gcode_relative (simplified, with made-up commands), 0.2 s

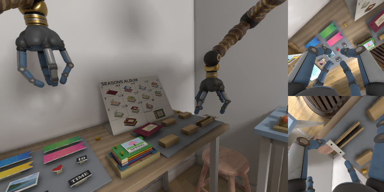R 406 -257 873, 0 0 -100, 100 0 0, 99, tips 0 -59 179, 146 0 158, 0 59 179, -146 0 157. L 622 460 1112, 5 -4 -100, 14 -99 4, 47, tips 0 34 179, 33 0 178, 0 -33 178, -33 0 178. Base. Camera 32 482 1125, 79 -58 -19, -60 -80 -8

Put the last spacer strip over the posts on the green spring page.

T1 G91 G1 X0.0 Y0.5 Z-7.9 A0.0 B0.0 C0.0 S95.1
T1 M100 (thumb) 0.0 1.0 0.0
T1 M100 (index) -1.6 0.0 1.6
T1 M100 (middle) 0.0 -1.1 0.0
T1 M100 (ring) 1.9 0.0 1.4
T2 G91 G1 X0.0 Y0.0 Z0.0 A0.0 B0.0 C0.0 S47.3
